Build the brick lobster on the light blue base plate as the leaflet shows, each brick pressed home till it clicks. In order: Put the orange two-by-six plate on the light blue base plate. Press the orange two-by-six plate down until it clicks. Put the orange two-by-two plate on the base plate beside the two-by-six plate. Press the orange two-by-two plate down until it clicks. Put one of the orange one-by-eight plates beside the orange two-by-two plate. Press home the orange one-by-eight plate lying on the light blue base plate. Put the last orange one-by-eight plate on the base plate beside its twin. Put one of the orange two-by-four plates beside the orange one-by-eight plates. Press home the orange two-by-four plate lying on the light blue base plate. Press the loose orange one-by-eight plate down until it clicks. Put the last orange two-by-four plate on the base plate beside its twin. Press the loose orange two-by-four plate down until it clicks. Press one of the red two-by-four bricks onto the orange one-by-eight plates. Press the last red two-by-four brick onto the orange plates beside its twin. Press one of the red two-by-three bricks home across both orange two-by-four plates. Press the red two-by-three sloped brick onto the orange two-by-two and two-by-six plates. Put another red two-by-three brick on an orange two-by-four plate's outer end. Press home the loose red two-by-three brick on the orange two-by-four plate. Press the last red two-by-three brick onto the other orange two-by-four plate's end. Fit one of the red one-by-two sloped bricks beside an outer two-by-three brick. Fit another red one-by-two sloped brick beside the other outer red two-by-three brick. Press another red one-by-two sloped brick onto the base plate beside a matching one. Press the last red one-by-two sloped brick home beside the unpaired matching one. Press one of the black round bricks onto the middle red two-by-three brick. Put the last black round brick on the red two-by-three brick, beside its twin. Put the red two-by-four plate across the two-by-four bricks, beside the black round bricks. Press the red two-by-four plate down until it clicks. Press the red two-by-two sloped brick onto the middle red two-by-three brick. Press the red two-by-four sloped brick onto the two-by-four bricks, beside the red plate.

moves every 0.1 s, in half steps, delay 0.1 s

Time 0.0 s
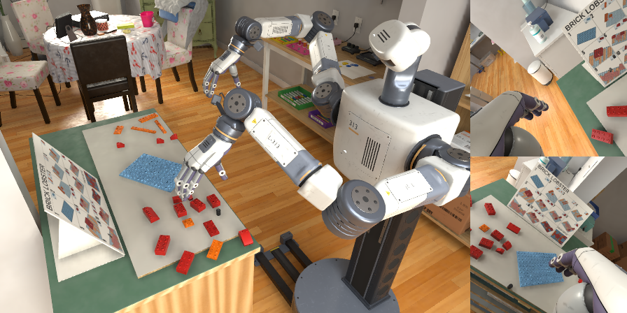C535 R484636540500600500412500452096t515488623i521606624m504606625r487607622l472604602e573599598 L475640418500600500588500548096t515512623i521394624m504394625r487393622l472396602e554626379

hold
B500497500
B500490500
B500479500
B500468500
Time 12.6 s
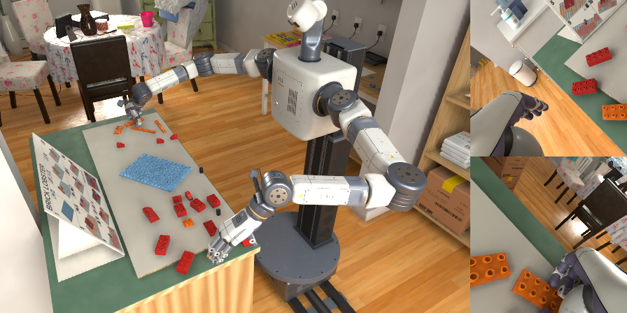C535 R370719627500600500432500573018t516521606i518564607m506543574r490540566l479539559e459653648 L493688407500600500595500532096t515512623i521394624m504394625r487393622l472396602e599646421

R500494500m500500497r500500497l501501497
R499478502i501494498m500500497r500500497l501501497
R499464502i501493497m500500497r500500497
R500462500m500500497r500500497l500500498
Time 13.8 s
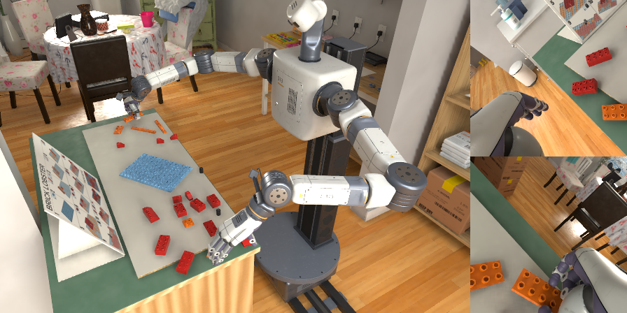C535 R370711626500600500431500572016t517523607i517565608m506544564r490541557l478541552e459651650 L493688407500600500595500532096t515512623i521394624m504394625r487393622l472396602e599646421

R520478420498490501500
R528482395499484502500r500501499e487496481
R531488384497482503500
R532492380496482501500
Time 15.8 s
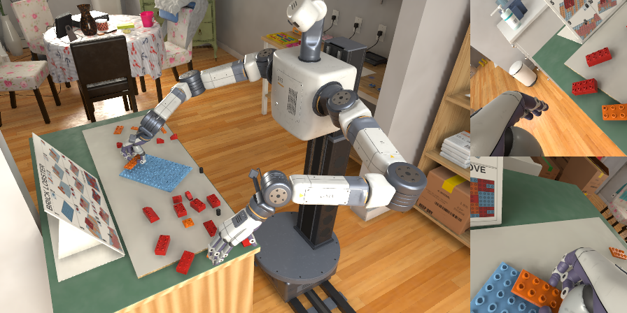C535 R391714539497600492409501541017t516523607i517565608m506544563r490543556l478542551e447660610 L493688407500600500595500532096t515512623i521394624m504394625r487393622l472396602e599646421

R499504502498500501500
R499508504497502503500
R499508504
R500506500
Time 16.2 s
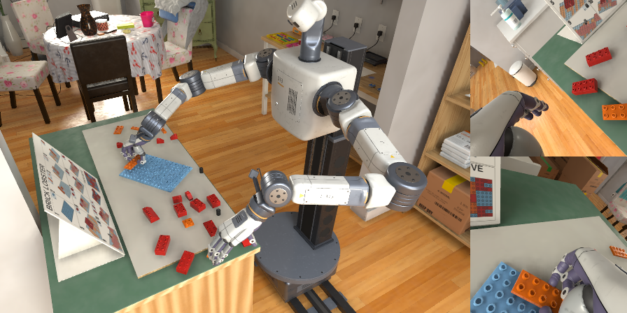C535 R391715539496599490409501542017t516523607i517565608m506544563r490543556l478542551e447661611 L493688407500600500595500532096t515512623i521394624m504394625r487393622l472396602e599646421

R499504498
R499504498
R500504500
R500504500
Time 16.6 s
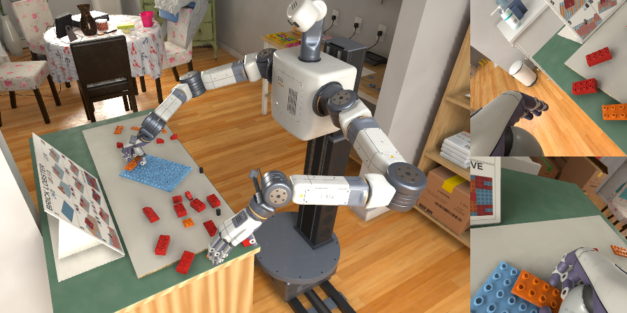C535 R391716539496599490409500542017t516523607i517565608m506544563r490543556l478542551e448661611 L493688407500600500595500532096t515512623i521394624m504394625r487393622l472396602e599646421

hold
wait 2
R500498500
R500496500
R498496501500504500500
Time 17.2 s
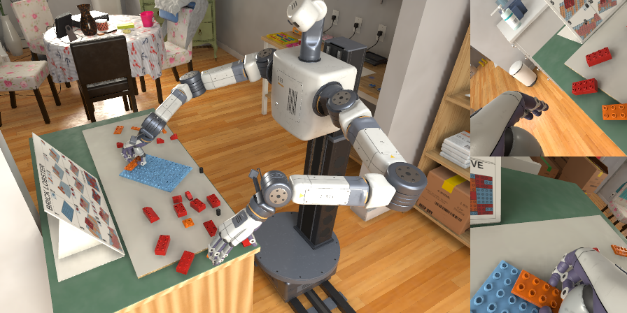C535 R391716539496599490409500542017t516523607i517565608m506544563r490543556l478542551e448662611 L493688407500600500595500532096t515512623i521394624m504394625r487393622l472396602e599646421

R500498500500506500500
R500502500500506500500
R500504500
R500504500
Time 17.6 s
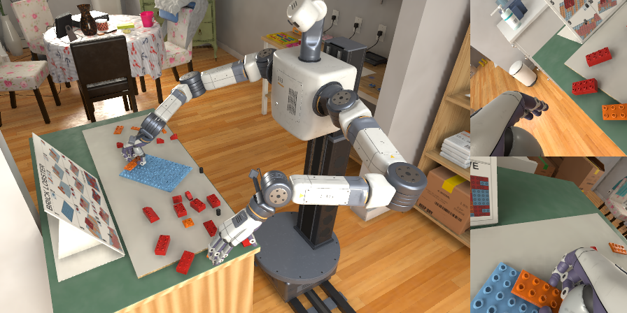C535 R391716539496599490411501545017t516523607i517565608m506544563r490543556l478542551e448662610 L493688407500600500595500532096t515512623i521394624m504394625r487393622l472396602e599646421

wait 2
Rt500502499i501495498
R500498500t500501500i500498500
Rt500499500i500501500
R500496500t499496501i499503500
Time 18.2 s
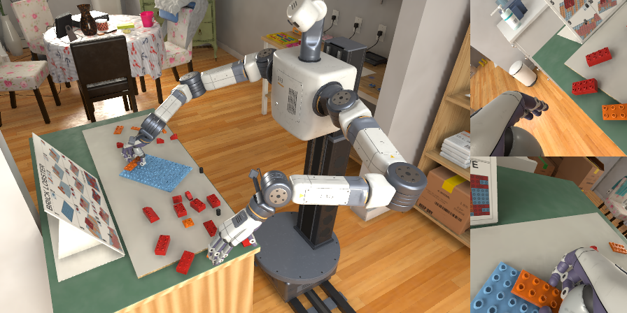C535 R391716539496599490411501545017t516523607i517565608m506544563r490543556l478542551e448662610 L493688407500600500595500532096t515512623i521394624m504394625r487393622l472396602e599646421

R500486500500498500500i499504499
R500478500500494500500t500498500i500504500m500500501r500500501e496484507
R498484501502474499500t501502499i500504500m500499505r500497503l500499501e496480524
R498492501504450499500m500498507r500498506l501498505
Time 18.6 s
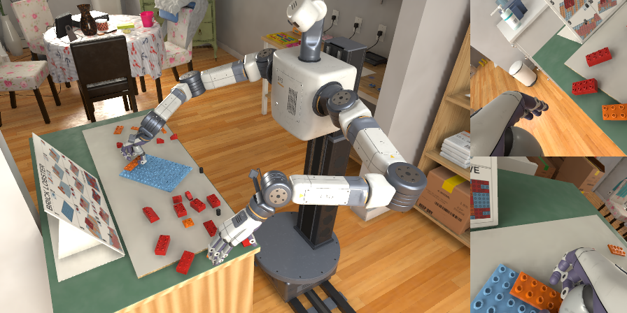C535 R391714539496599490410500544023t515519608i517569608m506544563r490543556l478542551e447660610 L493688407500600500595500532096t515512623i521394624m504394625r487393622l472396602e599646421

R498498501506428498500t501502499m500499507r500499504l500498504
R498498499504414499500m500500506r500500503l501499506
R499500498504406501500r500500502
R499498498504406501500r500500502l501499503e506480546
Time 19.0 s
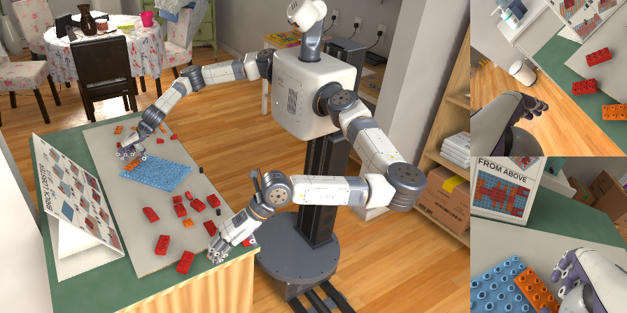C535 R391713539501600494400501497021t516522606i517572608m506543572r490540561l478540556e448657620 L493688407500600500595500532096t515512623i521394624m504394625r487393622l472396602e599646421

R500498500505410503500r500500502l500500502
R499500498503416503500r500500502l500500501e501478520
R499502498501422504500r500500502
R498500501501428502500r500500502
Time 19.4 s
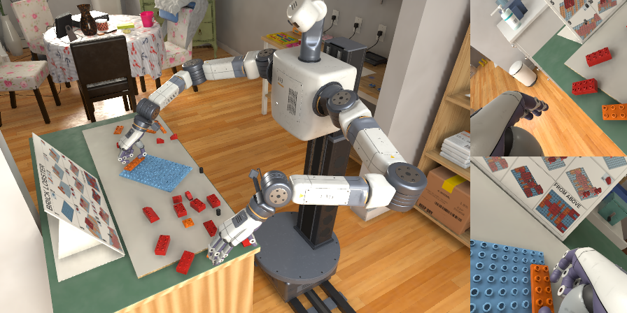C535 R391713539502600499423501436021t516522606i517572608m506543574r490540564l479539559e449653627 L493688407500600500595500532096t515512623i521394624m504394625r487393622l472396602e599646421

R498502501501444502500
R499504498501464502500
R500510500501480502500
R500512500
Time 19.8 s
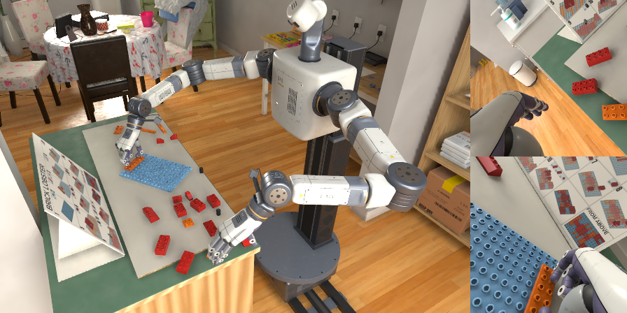C535 R391713539500600500455500410021t516522606i517572608m506543574r490540566l479539559e449654626 L493688407500600500595500532096t515512623i521394624m504394625r487393622l472396602e599646421

R500520500
R500530500
R502540499i499501501
R502550501
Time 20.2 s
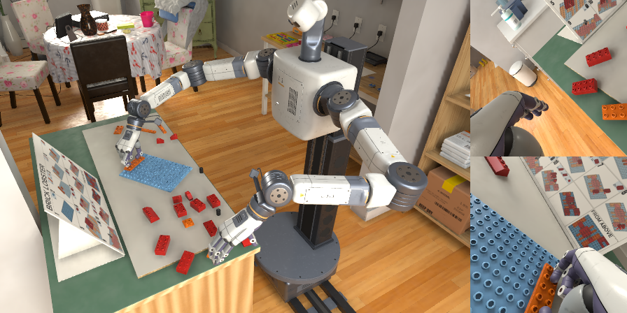C535 R390715539499600499458499409020t516522605i517571607m506543574r490540566l479539559e449655625 L494688407500600500595500532096t515512623i521394624m504394625r487393622l472396602e599646421

R501558502
R501568502t502499503
R501570502505500495500t502498503i499501502e501516489
R498568501507500494500
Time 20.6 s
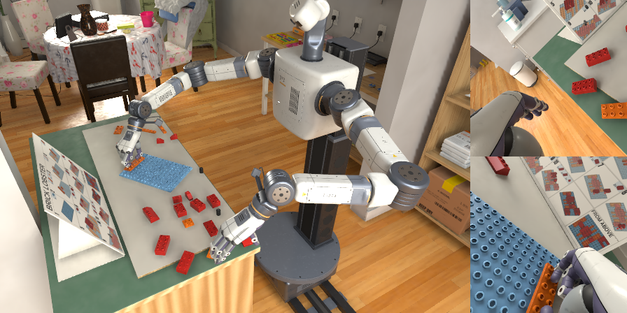C535 R391715539498600499458498409019t515523604i517572606m506543574r490540566l479539559e449656624 L495687408499600500595501532096t515512623i521394624m504394625r487393622l472396602e599646421

R498554501t503497504i499501503
R499534502501498496500
R499514504497498497500t503497504i499503504
R501496504t503497505
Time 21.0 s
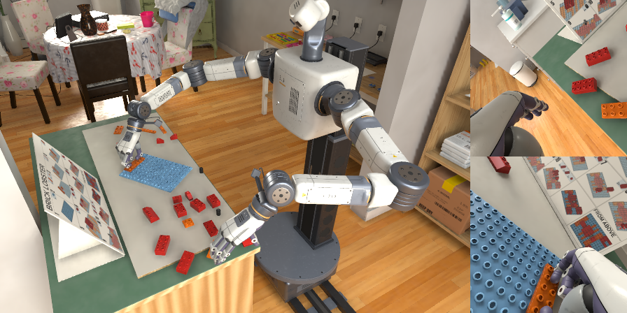C535 R391715538499600501458501409019t516522605i517570606m506543574r490540566l479539559e448655624 L494688407500600500595500532096t515512623i521394624m504394625r487393622l472396602e599646421

R501492504t503497504i499504503
hold
Rt500499500i500500499
Rt499501498i501498498
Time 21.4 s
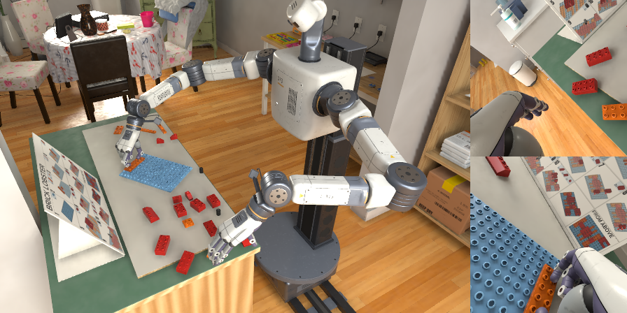C535 R391714539500600500459500409024t519520609i516574610m506543574r490540566l479539559e449655626 L493688407500600500595500532096t515512623i521394624m504394625r487393622l472396602e599646421

Rt498500497i500500498
R503488495500502500500t498498498i500503499
R508470490
R526462466500510500500
R551466437500518500500
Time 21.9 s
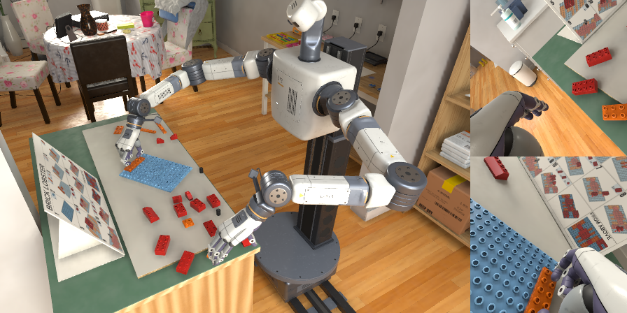C535 R391711538500600500458500409026t517518607i516575608m506543574r490540566l479539559e448653626 L493688407500600500595500532096t515512623i521394624m504394625r487393622l472396602e599646421

R570476415502522499500e489484468
R578482404502526499500e486486450
R577488403500526500500e487494437
R579492402500526500500
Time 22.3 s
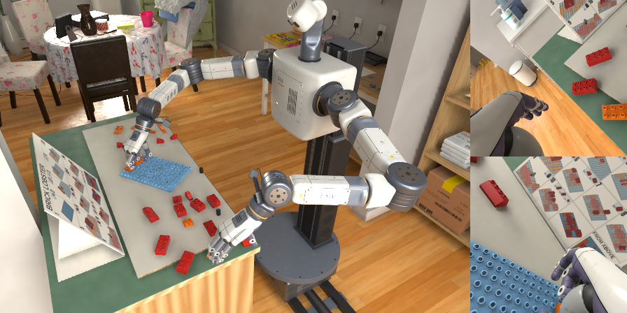C535 R404705522500600501444501417027t516518607i516576608m506543574r490540566l479539559e446650619 L493688407500600500595500532096t515512623i521394624m504394625r487393622l472396602e599646421

R579494402500526500500
R579498402500526500500
R578500404500526500500
R580502404500526500500e513506395
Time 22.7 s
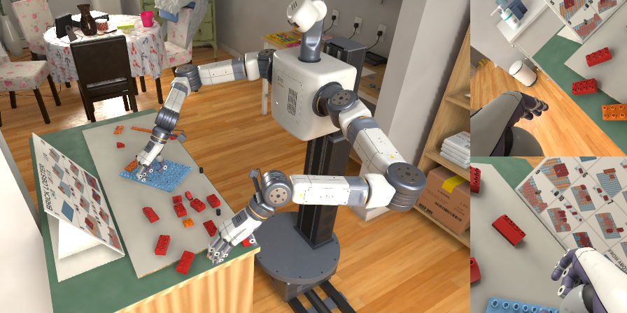C535 R421704501500600501430500429027t516518607i516576608m506543574r490540566l479539559e445652601 L493688407500600500595500532096t515512623i521394624m504394625r487393622l472396602e599646421

R578504404500524500500e522502389
R577504403500524500500e533508383
R578508404500522500500e542510385
R573512410501520502500e549508391
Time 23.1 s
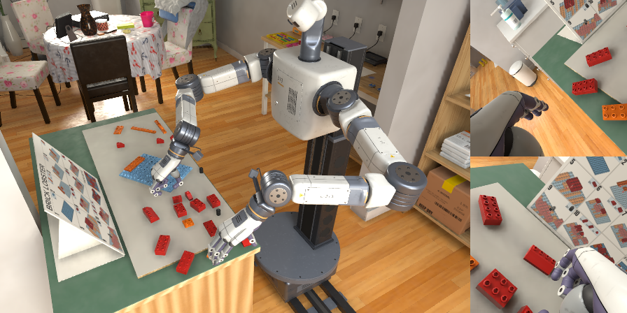C535 R437705480501600500418501443027t516518607i516576608m506543574r490540566l479539559e449653577 L493688407500600500595500532096t515512623i521394624m504394625r487393622l472396602e599646421

R564514423501516502500e551508405
R555516435500512500500e548508425
R536516455
R524518473498502501500
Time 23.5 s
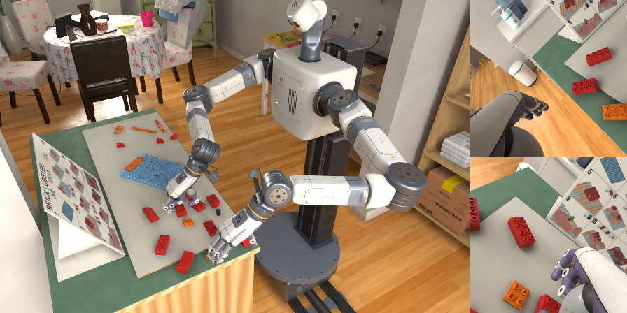C535 R451707463500600501411501454027t516518607i516576608m506543574r490540566l479539559e459655557 L493688407500600500595500532096t515512623i521394624m504394625r487393622l472396602e599646421

R510514489
R505506495
hold
R500500500
